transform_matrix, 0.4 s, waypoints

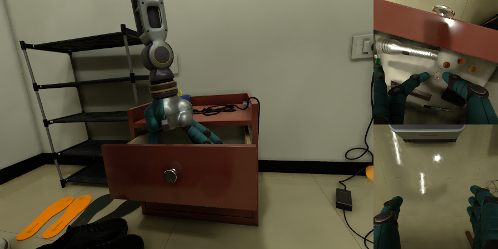R 650 56 410, 0 0 -100, 0 100 0, 202, tips 0 -119 232, 37 116 235, 0 116 235, -37 116 235. L 162 725 38, 8 7 -99, -97 -24 -9, 39, tips 0 35 232, 37 -158 212, 0 -32 235, -37 -163 207. Camera 358 139 313, -26 94 -22, 97 25 -8
right matrix: -1.000 0.000 -0.002 0.650 0.000 1.000 -0.002 0.056 0.002 -0.002 -1.000 0.410; gripper: 0.202; thumb: 0.000 -0.119 0.232; index: 0.037 0.116 0.235; middle: 0.000 0.116 0.235; ring: -0.037 0.116 0.235
left matrix: 0.243 -0.967 0.078 0.162 -0.969 -0.237 0.074 0.725 -0.053 -0.094 -0.994 0.038; gripper: 0.039; thumb: 0.000 0.035 0.232; index: 0.037 -0.158 0.212; middle: 0.000 -0.032 0.235; ring: -0.037 -0.163 0.207

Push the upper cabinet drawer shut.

right matrix: -1.000 0.000 -0.001 0.650 0.000 1.000 -0.001 0.056 0.001 -0.001 -1.000 0.410
left matrix: 0.241 -0.967 0.077 0.163 -0.969 -0.236 0.073 0.718 -0.052 -0.092 -0.994 0.101; gripper: 0.038; index: 0.037 -0.164 0.206; middle: 0.000 -0.033 0.235; ring: -0.037 -0.164 0.206
